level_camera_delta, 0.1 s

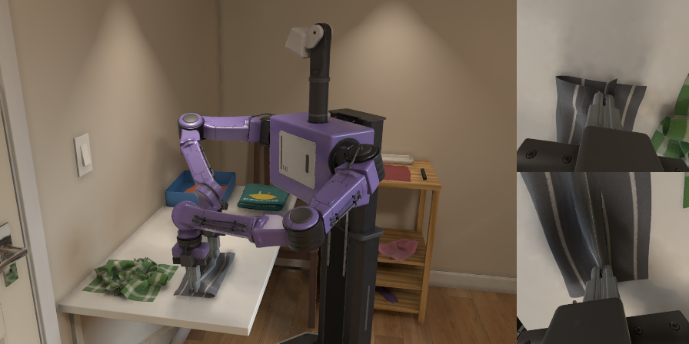R -142 720 1378, 6 100 -1, -98 6 20, 2. L -184 719 1188, 5 100 -1, -98 5 20, 2. Base. Camera 1526, 0 31 95, 100 0 0

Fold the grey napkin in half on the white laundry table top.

R495506501501500506501 L494507500501500506501 B500500500
